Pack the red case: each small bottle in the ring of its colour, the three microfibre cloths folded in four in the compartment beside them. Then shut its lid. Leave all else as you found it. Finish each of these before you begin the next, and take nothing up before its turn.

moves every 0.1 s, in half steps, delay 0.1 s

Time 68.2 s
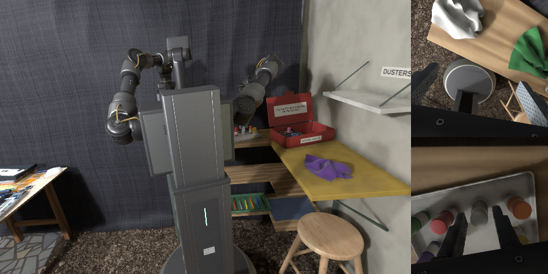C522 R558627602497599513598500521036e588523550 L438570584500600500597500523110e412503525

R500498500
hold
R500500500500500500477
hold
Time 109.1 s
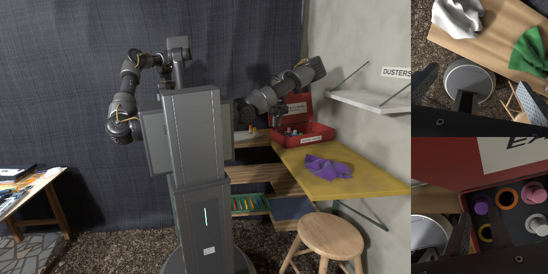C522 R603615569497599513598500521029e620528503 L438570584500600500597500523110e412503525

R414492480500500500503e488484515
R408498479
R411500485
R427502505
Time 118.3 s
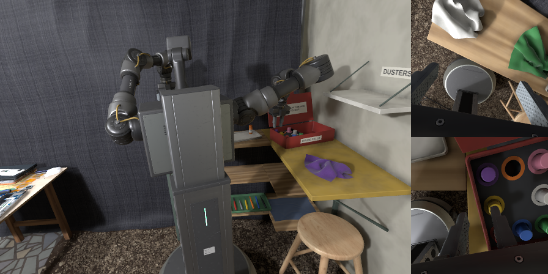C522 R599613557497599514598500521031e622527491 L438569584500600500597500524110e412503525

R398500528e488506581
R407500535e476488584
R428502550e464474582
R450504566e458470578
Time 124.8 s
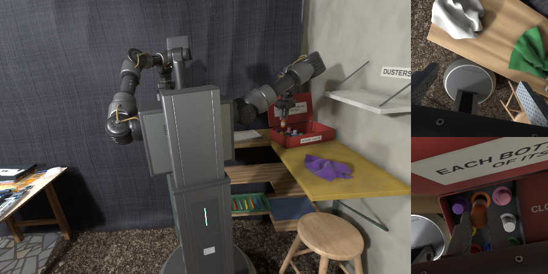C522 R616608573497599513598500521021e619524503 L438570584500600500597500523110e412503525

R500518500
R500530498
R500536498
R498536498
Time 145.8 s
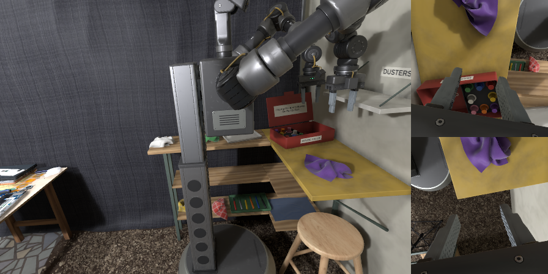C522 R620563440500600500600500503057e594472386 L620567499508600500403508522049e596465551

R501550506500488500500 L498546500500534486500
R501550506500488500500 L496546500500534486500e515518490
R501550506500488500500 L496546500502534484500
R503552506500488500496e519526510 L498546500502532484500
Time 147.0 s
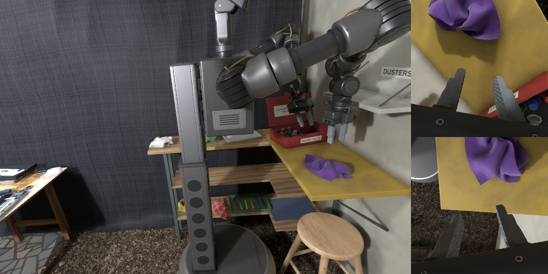C522 R622595443500600500596500529046e607492392 L619596499535593485448533579040e610487550

R502550504500488500500 L496546498500534486500e523574529
R503550504500488500500 L496546500500534486500e523590547
R503550506500488500500 L496546500500534486500e516592550
R501552508500488498496 L494546497500534484497
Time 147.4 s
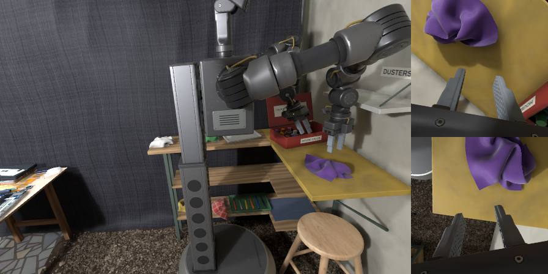C522 R622605444500600500593500537042e610500395 L618605498540589477471536589040e615501555

R501552506500488498500 L494546497500534484500
R502550504500486500500e510530515 L495544495500534484496
R503550504500486500500 L494544497500534486500
R503550506500488500497 L494544497500534486500
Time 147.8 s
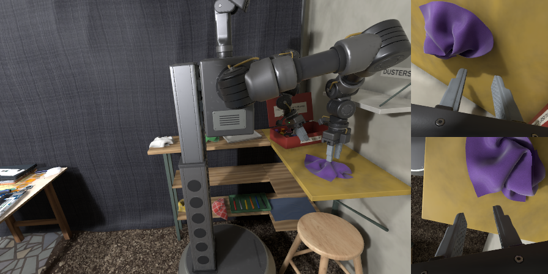C522 R623616445500600500589500546038e613507398 L617614497542585467497537593036e616519566

R501552506500488500500 L494546499500534484500
R503550504500488500500 L494544497500532484500
R502540504500490498500 L494536497499526488500
R500530502500494498500 L496524498499520492497
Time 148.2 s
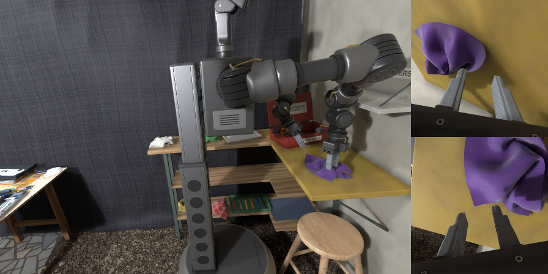C522 R624626447499600500585501553035e614515401 L616624497542581458522535591036e609539582

R500514500e502520500 L498512498499512494497
R500504500500498500500 L500502498498504498497
hold
hold
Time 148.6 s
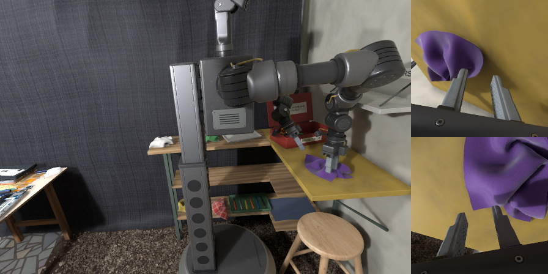C522 R624629447500600500583500555035e615519401 L616626497542579455529535589033e605546588

R500500500
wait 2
R500506500 L500504496
R500512500 L505510493
R500520500 L507518491
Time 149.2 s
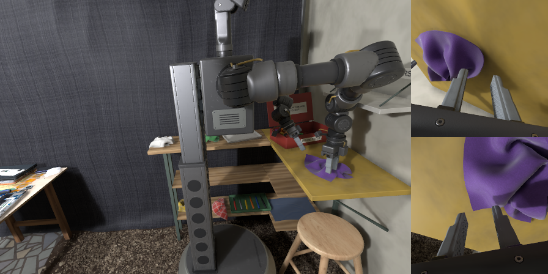C522 R624630447500600500583500555035e615519401 L616626497542579455529535589033e605546588

R500524500e501532492 L510522487
R500526500e501536492 L510524485
R498526498e501536492 L512522485
R500524498e500524500 L514520488
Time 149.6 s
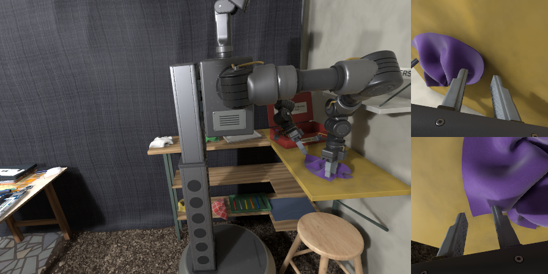C522 R624634447500600500583500555035e615525401 L618631494541579455529535589033e606550585

R498528500e500526502 L510522487
R500522502e500524502 L507520489
R500516502e498520496 L507514493
R502508500e499516494
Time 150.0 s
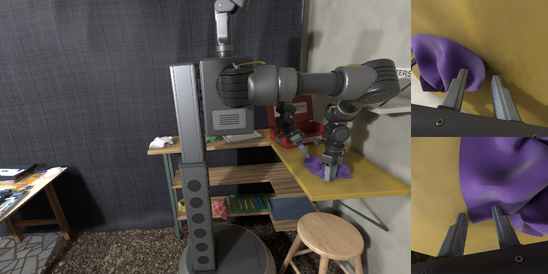C522 R624639447500600500583500555035e615530401 L620635492542579455529535589033e606553582

Re498506496 L500502498
hold
hold
hold
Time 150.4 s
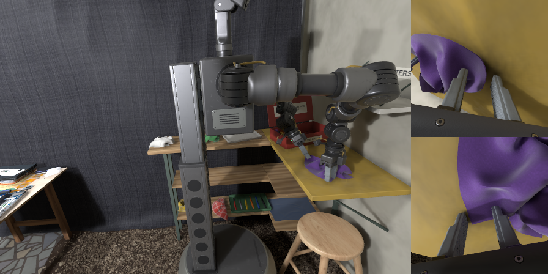C522 R624640447500600500583500555035e615532400 L620636491542579455529535589033e606553582

hold
R500504500500500502494 L502500500500500500496
hold
hold
R498504498 L500500500
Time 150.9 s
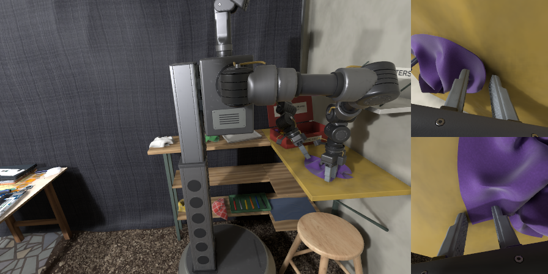C522 R624640447500600500583500555030e615532400 L620636491542579455529535589029e606553582

R498504498500500500495 L500500500500500500495
hold
hold
hold
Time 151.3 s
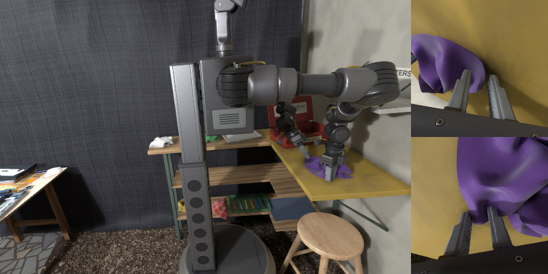C522 R624640447501600501583499555024e615532400 L620636491542579455529535589024e606553582

R498504498500500502495 L500500500500500500495
hold
hold
hold
R498504498498500502494 L500500500500500500495
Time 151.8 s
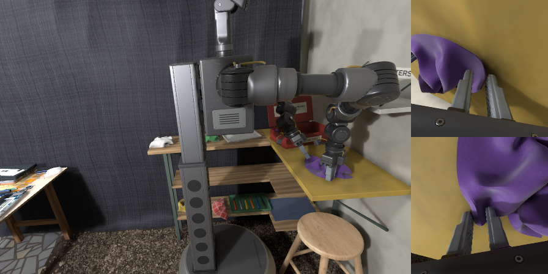C522 R624640447501600501583499555020e615532400 L620636491542579455529535589019e606553582

hold
hold
hold
R498504498500500500496 L500498498500500500496
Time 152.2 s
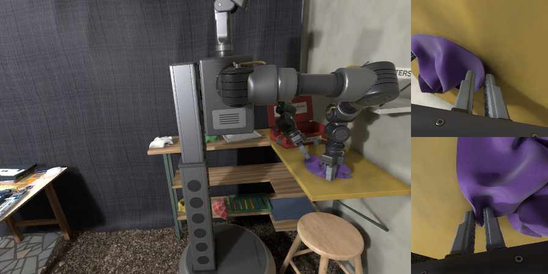C522 R624640447500600500583500555014e615532400 L620636492542579455529535589014e606553582

hold
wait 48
R498504498500500502497 L502500500500500500497
hold
hold
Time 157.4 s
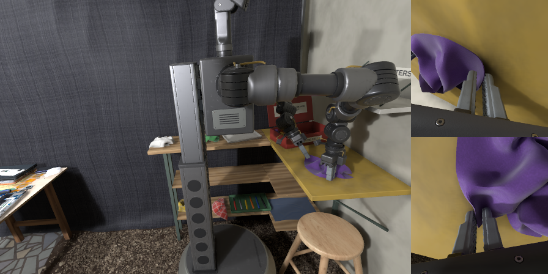C522 R624640447501600500583499555010e615532400 L620635491542579455529535589010e606553582

hold
R498504498500500500495 L500500500500500500495
hold
hold
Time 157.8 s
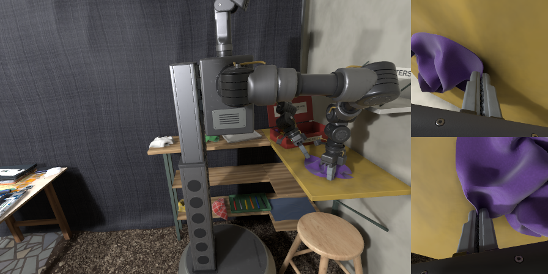C522 R624640447500600500583499555002e615532400 L621635491542579455529535589002e606553582

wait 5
R498500498 L500492500
R498494498 L500480500
R498488500 L500466500
R498480500 L498460500500498500500e517460492
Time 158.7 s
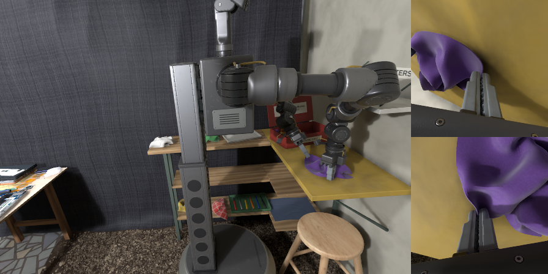C522 R624639447500600500583499555002e615532400 L621634492542579455529535589002e606552582

R498478500 L496466502499488506500e523456479
R500478500 L496476503501476512500e529458463
R502478500 L496482503500468514500e531460447
R500480500 L497484506500466514500
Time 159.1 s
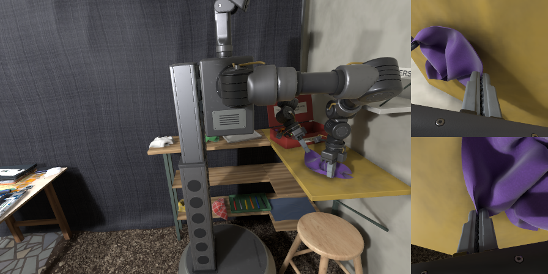C522 R623635447500600500583499555002e615529399 L620627492542580457521537591002e610544579

R498480500 L495486505500466516500
R496480500 L495486505500466516500
R494478499500506502500 L495486505502466514500
R494478501500510502500 L495486507502466514500
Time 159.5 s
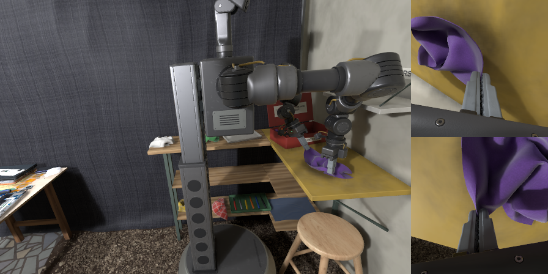C522 R623631447500600500583499555002e615526398 L619624493542584467495539592002e615536568

R492478501500512500500 L495484505500466514500
R490480501500514500500 L493486507500466516500
R488478503500514500500 L493486507500466516500
R488478503498514500500 L493486507500466514500
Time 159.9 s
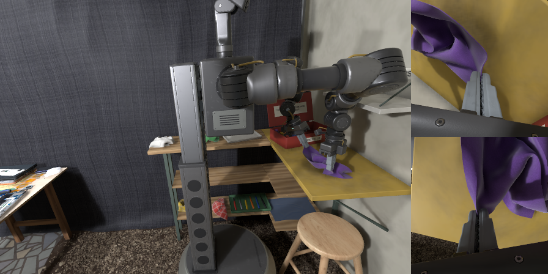C522 R622627447500600500588500548002e615523397 L618621494540589477470537588002e619527557

R488478501498516500500 L493484505500466514500e505462458
R488478501500516500500 L491484505500466516500e502462468
R488478501500514500500 L493484505500466516500e501468478
R488478501500514500500 L492484503498466514500e500472486
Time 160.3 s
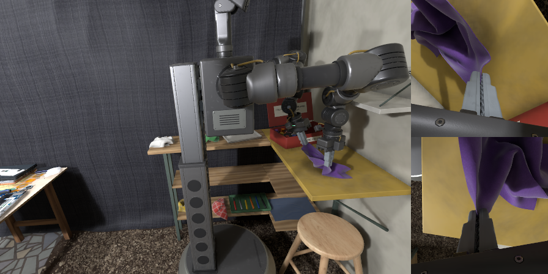C522 R619622448500600500592500539002e614520396 L616618496535592485447533578002e619520550

R488478503500516500500 L491484505498468514500e498474486
R488478503500516500500 L491486505500468516500
R488478501500514502500e498480502 L491484505500468516500
R488478501500514502500 L492484503500466514500
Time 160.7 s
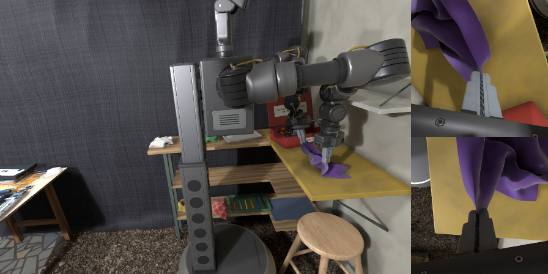C522 R617618448500600500596500529002e614518395 L615615497528596492427526563002e619515547

R488478501500516500500 L491484505498466514500
R486480502500516500500 L491484505498466516500
R488478501500514500500 L491484505500468516500
R488478503500514500500 L492484503500466514500
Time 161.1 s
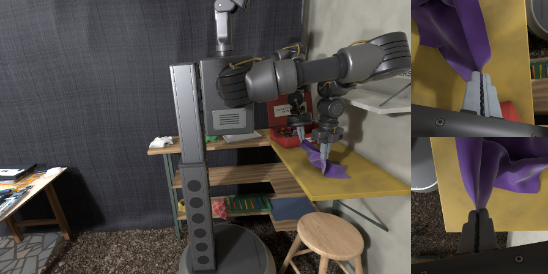C522 R614613448500600500598500518002e614514395 L613611497519598497412519544002e619511548

R488478501500514500500 L492484503500466514500
R488478501500516500500 L492484503498466516500
R488478501500516500500 L492484503498468516500
R488480503500514500500 L492484503498468514500
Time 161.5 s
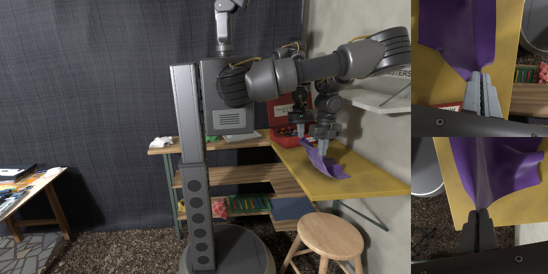C522 R612609448500600500600500508002e613511395 L611608498509600500403509521002e618509549

R490482503500512500500 L492486503501474512500
R492486501500508500500 L494490501501480508500
hold
R498498500500502502500 L500498500500496502500
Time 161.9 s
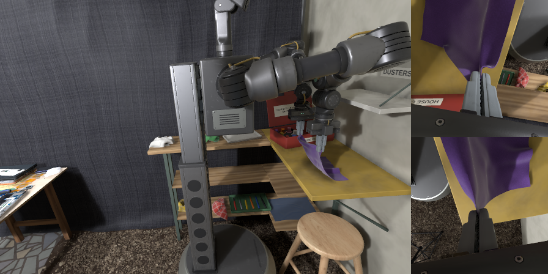C522 R610605449500600500600500500002e613508394 L610605499500600500400500503002e618508551

R500500500
hold
L498500500
L498500500
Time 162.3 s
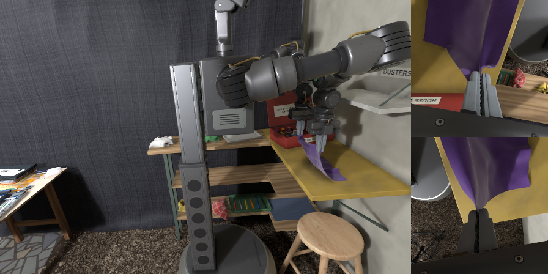C522 R610605449499600500600501499002e613508394 L610605499499600500400499501002e618508552

hold
hold
R500494496 L500494498496500500500
R503488492 L503488494488500499500
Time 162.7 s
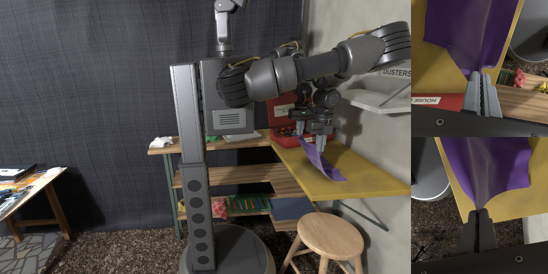C522 R610605448499600500600501499002e613508394 L610605499500600500400500501002e618508552

R504476484 L505478489480500500500e489492545
R504470480 L506470485474500501500
R507464477 L506466483472500501500
R507464477 L506464481470500500500
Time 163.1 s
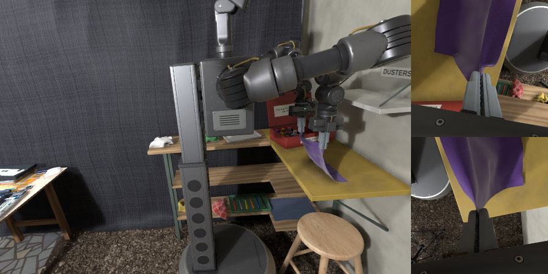C522 R610600445500600500600500499002e611505391 L611600496500599486400500501002e616507560

R507464477 L506466481470500500500
R507466477e485468476 L506464483469500502500
R507464477 L506466483469500502500
R507464477 L508464483470500500500
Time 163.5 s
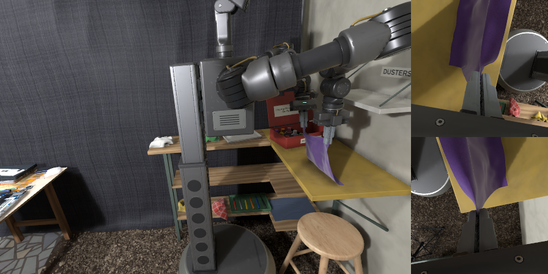C522 R612593440500600500600500499002e608500385 L612593492499594465400500501002e612509573

R504472480 L506470487476500499500
R504478484 L503476490482500500500
R503488490 L503486492488500501500
hold
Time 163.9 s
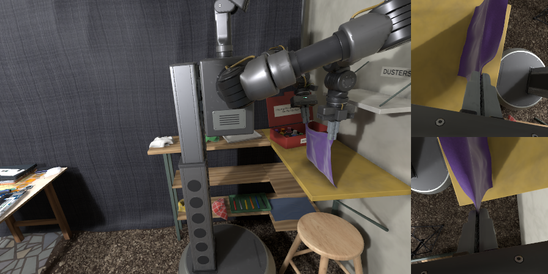C522 R613587437500600500600500499002e605495381 L613587490499587451400500501002e608512583

hold
hold
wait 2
R498508500 L498510500
R498518500 L498520502
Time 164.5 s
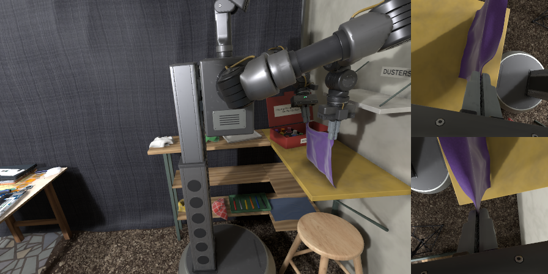C522 R613587436500600500600500499002e605495381 L614587489499587450400500501002e608512584

R498532498 L496534502
R496542498 L496540502
R492544497500500498500 L494544501e504526497
R488542499 L490542501
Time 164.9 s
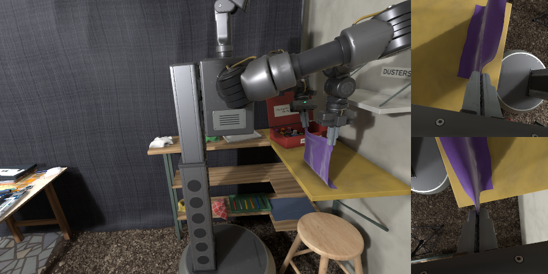C522 R613594436499600500600501499002e607499381 L613594490499587450400500502002e608517584

R482538498 L482538502
R476536499 L474534501
R470532500 L469532502
R466530500 L466530500
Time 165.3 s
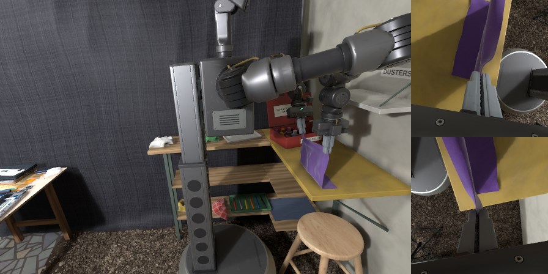C522 R609602436500600500600500499002e609505381 L609602490499587450400500502002e609522584

R464528500e507518509 L464528500
R462528499e507516511 L462528499
R464526500 L462528501
R464528500 L466528502
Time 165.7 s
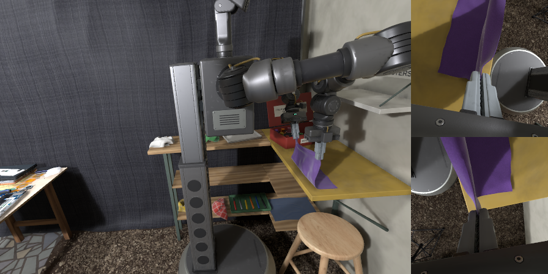C522 R601608436500600500600500499002e610509383 L602608490499587450400500501002e609528583

R470522500 L472524501
R478516501 L480518500
R488508501 L488508501
hold
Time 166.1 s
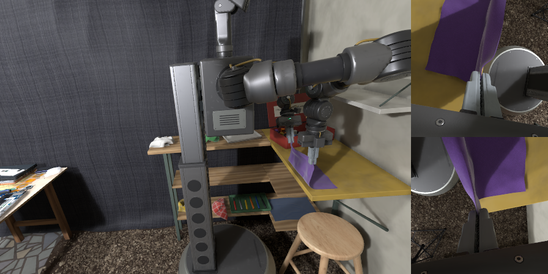C522 R596612436500600500600500499002e611514385 L596612490499587450400500501002e610533583

hold
L500500500
hold
R502500500
R506504499 L506504499
R514510498500502500500 L516508498
R525518497 L527516497
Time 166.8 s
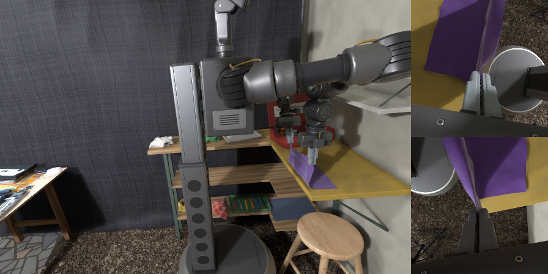C522 R596612436500600500600500499002e612514385 L596613490499587450400500501002e610534583

R531522496500502500500 L534520498500502500500
R535524496500502500500 L537522496
R535524496500504500500 L539522497500502500500e503504494
R533526496 L535524496500502500500e503508492
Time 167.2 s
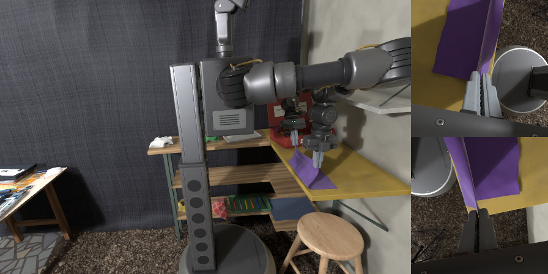C522 R602617435500600500600500498002e611518383 L603616489499587450400500503002e609536583

R531528496 L535524496500502500500
R529528497500502500500 L531526498
R525526497 L531526498
R521526496 L527526497
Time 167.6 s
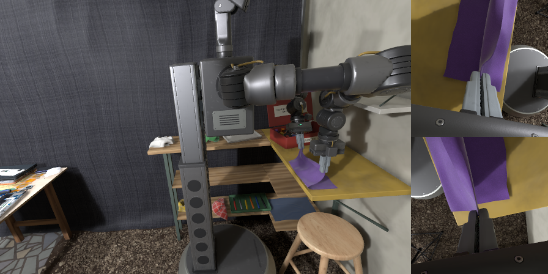C522 R609622435500600500600500496002e612523382 L610621489498587450400500504002e610538581

R521526496 L523526497
R518526498 L520526498
R516528498 L520528498
R516528498 L520528498
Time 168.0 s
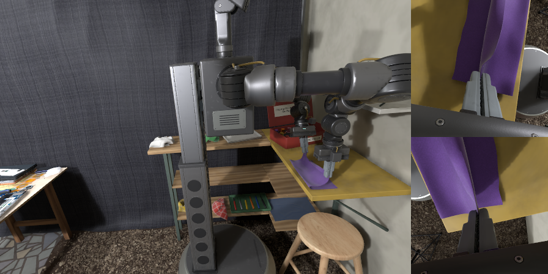C522 R613628434499600500600501496002e612527382 L615627488498587450400500504002e610542580

R516530498e501516506 L518530498
R518528498 L519528496
R516528498 L519528496
R512524497 L514524498
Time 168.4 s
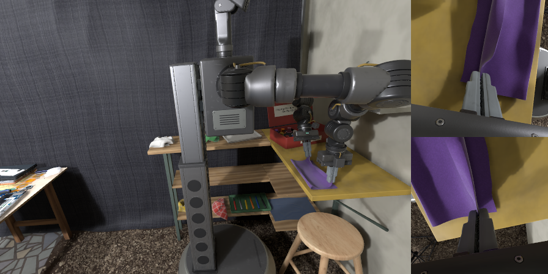C522 R616634433499600500600501496002e612530383 L619633488498587450400500504002e610546577

R508516497 L512516499
R506508499
L502504500
hold
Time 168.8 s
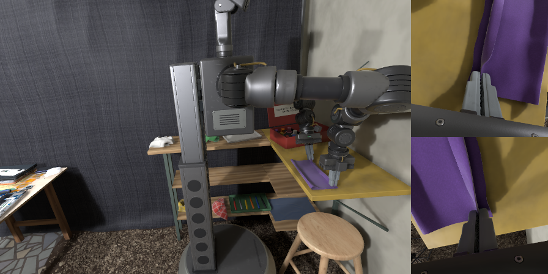C522 R618637433500600500600500496002e612533384 L621636487498586450400500504002e610548576

hold
hold
R500500500500500500528 L500500500500502500528
hold
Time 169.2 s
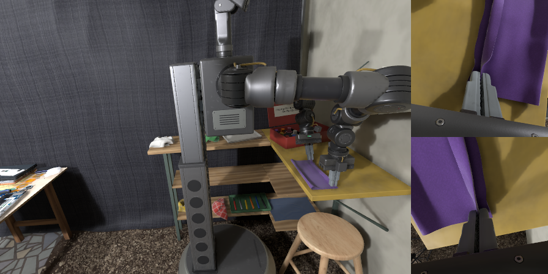C522 R618637433500600500600500496002e612533384 L621636487498586450400500504002e610548576

hold
hold
hold
hold
